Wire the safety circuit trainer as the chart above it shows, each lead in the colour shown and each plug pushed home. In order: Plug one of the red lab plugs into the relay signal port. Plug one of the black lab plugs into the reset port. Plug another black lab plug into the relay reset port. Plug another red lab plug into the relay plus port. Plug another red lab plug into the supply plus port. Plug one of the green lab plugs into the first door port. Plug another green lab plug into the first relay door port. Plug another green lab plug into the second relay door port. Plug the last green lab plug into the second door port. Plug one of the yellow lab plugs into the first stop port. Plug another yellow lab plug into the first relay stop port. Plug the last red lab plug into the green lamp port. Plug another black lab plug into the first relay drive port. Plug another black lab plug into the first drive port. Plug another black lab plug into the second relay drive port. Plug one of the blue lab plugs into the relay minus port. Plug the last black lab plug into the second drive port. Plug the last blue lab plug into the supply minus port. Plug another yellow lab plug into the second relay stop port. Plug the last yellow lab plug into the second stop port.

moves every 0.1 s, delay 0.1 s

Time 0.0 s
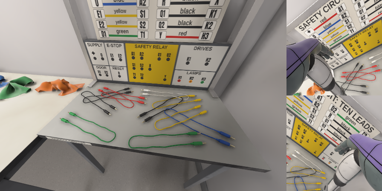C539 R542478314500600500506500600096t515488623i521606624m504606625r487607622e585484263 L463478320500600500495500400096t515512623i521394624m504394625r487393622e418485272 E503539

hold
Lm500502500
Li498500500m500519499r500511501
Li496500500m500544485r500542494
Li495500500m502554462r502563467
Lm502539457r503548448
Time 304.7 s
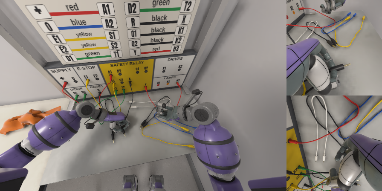C552 R514605311410511541515599506011t517529607i517565607m507543574r490540566e567606222 L474632288522589459415497447000t518465606i519444608m507456563r490458557e397583239 E500552

R500498509 L514467488488479511500t501485493i503514492
R500498508499499500500 L511471490486475511500t502483491i503516490
R500498507 L510474492485475509500t503481488i502518488
R499498506 L512473495483475506500t504479487i504519487
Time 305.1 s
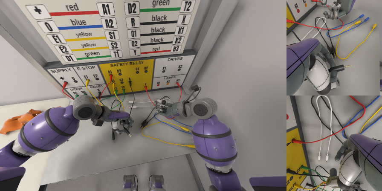C552 R514604314409511540514599506011t517529607i517565607m507543574r490540566e567606227 L481618283522585453436476427001t517465606i519444608m506455563r490457556e397582242 E500552

R499499506500499501500 L514471498482474503500
R500499507 L518470503483475499500
R501498507500499501500 L523468509485476495500
R500498506 L525468519489476491500
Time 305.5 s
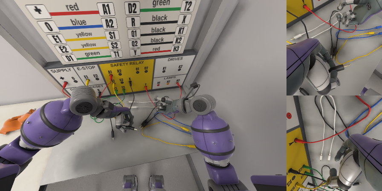C552 R514603317408510539513599506011t517529607i517565607m507543574r490540566e567606230 L487605282538574444468454417000t517465606i519444608m507455562r490457556e402585249 E500552

R500499507500499500500 L526470526492477489500
R499500506499499501500 L524474531494476490500
R500500505499499501500 L521478534495473492500
R500500504 L516484532494472495500
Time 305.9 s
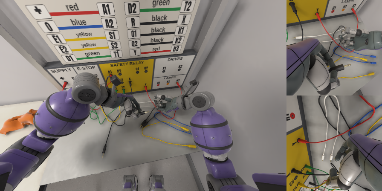C552 R514603320408509537512599505011t517529607i517565607m507543574r490540566e566606234 L500590295569558457494445417000t517465606i519444608m507455562r490457556e415590258 E500552

R500500503500499500500 L511488529493471497500
R500501503 L506492525491471498500
L503495522490471499500
R500500501 L501498520489471498500
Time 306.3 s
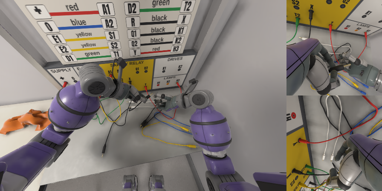C552 R514603322407509536512599505011t517529607i517565607m507543574r490540566e567606236 L505585309584551484526435429000t517465606i519444608m507455562r490457556e424592263 E500552

R500500501 L499499518487471497500e515501509
R500500501500499501500 L497500517487471496500e510498509
L496500517488471494500e512501505
L496502517488471492500e516506499
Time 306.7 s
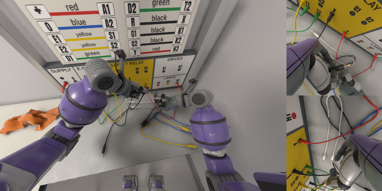C552 R514603322407508535511599505011t517529607i517565607m507543574r490540566e567606236 L504585318588547512547422458000t517465606i519444608m507455562r490457556e430592266 E500552

R500500500 L495503516489473490500
L494503518491473489500
L493504519492472487500
L492507524494473486500
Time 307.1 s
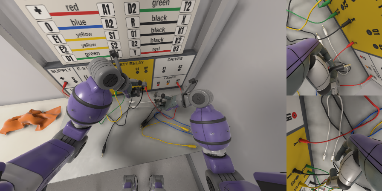C552 R514603322407508535511599505011t517529607i517565607m507543574r490540566e567606236 L501586326583537542545411491000t517465606i519444608m507455562r490457556e438596263 E500552

L491509530497475487500
L491510533499483491500e507503498
L493511533500495498500e500495509
L495508525e497493511
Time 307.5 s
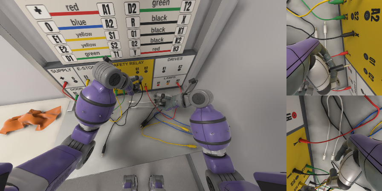C552 R513603322407508535511599505011t517529607i517565607m507543574r490540566e566605236 L498589340573527563530405506000t517465606i519444608m507455562r490457556e441597263 E500552

L498503511
R500501500 Lt503481489i504518488
Lt502485492i503514492m500500499r499499499
L500500500t502490495i502510495
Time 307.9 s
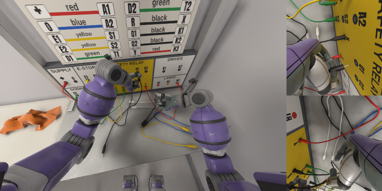C552 R514603322407508535511599505011t517529607i517565607m507543574r490540566e567606236 L497591345573528563531405506000t517465606i519444608m507455562r490457556e441597264 E500552

hold
L500501501499501500500i502510494
L501502502498502500500m500500501r500500501
L501502504498503500500
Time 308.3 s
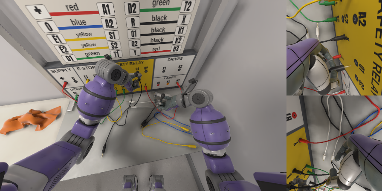C552 R513603322407508535511599505011t517529607i517565607m507543574r490540566e566606236 L497591345573528562531405506001t517465607i519444608m507455562r489456555e441596265 E500552

L500501504498503500500
L499501504498503499500
L499501504497503499500
L499501503497503500500
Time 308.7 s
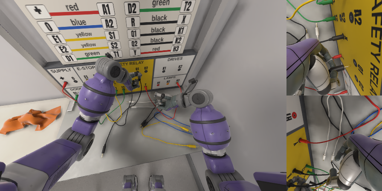C552 R513603322407508535511599505011t517529607i517565607m507543574r490540566e566606236 L497592346576530558531405508001t517465607i519444608m507455562r489456556e441595266 E500552

L500500503498503500500
L499500503
L499500502
L500500501
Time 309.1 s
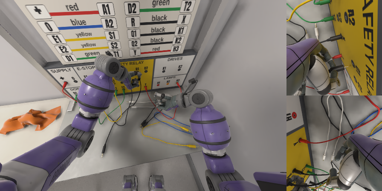C552 R513603322407508535511599505011t517529607i517565607m507543574r490540566e566605236 L497592347578531554531405510001t517465607i519444608m507455562r489456556e441594268 E500552

hold
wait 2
L499500499
hold
L499501500
